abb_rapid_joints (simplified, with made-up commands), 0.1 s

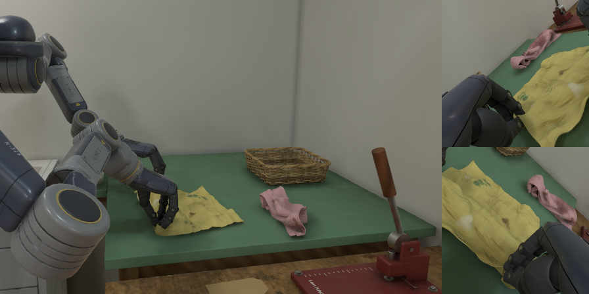R joints 16 54 -92 107 17 -77 68, 410 81 29, 7 10 -99, 91 40 10, 0, tips 16 38 125, 22 50 126, 5 48 126, -13 47 122, -27 49 109. L joints 92 95 -141 129 -43 -33 122, 387 274 55, 40 -8 -91, -90 15 -41, 0, tips 17 -47 121, 22 -56 125, 5 -49 122, -13 -50 122, -28 -52 109. Torso joints 525. Base. Camera 458 -796 385, 10 97 -21, 100 -9 2
T_ROB_R: MoveAbsJ [16.0,53.8,-92.2,106.8,16.7,-76.8,68.4], v10, fine, tool0;
T_ROB_R: g_MoveTo 0.0;
T_ROB_R: Set_thumb [16.0,37.8,124.7];
T_ROB_R: Set_index [21.9,49.8,125.5];
T_ROB_R: Set_middle [5.4,48.5,125.9];
T_ROB_R: Set_ring [-12.6,46.8,121.7];
T_ROB_R: Set_little [-27.3,48.9,109.2];
T_ROB_L: MoveAbsJ [91.7,94.7,-140.9,129.3,-42.7,-33.5,121.5], v10, fine, tool0;
T_ROB_L: g_MoveTo 0.0;
T_ROB_L: Set_thumb [16.7,-47.4,120.9];
T_ROB_L: Set_index [22.4,-56.2,125.5];
T_ROB_L: Set_middle [4.8,-49.5,121.8];
T_ROB_L: Set_ring [-12.5,-50.3,121.7];
T_ROB_L: Set_little [-28.0,-52.4,109.4];
Set_torso [524.6];
Set_base [0.0,0.0,0.0];

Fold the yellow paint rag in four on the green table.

T_ROB_R: MoveAbsJ [18.0,54.1,-91.7,105.5,17.6,-75.5,67.1], v80, fine, tool0;
T_ROB_R: g_MoveTo 0.5;
T_ROB_R: Set_thumb [20.5,77.5,102.4];
T_ROB_R: Set_index [18.3,27.8,114.1];
T_ROB_R: Set_middle [4.8,35.8,118.4];
T_ROB_R: Set_ring [-12.6,47.5,121.7];
T_ROB_R: Set_little [-27.9,49.4,109.5];
T_ROB_L: MoveAbsJ [85.8,94.7,-138.5,126.8,-37.9,-33.7,121.0], v300, fine, tool0;
T_ROB_L: Set_thumb [20.3,-74.5,104.9];
T_ROB_L: Set_index [19.2,-34.0,115.3];
T_ROB_L: Set_middle [5.0,-46.5,120.1];
T_ROB_L: Set_ring [-12.5,-49.4,121.7];
T_ROB_L: Set_little [-27.0,-51.4,109.4];
Set_base [-14.0,-1.7,1.3];
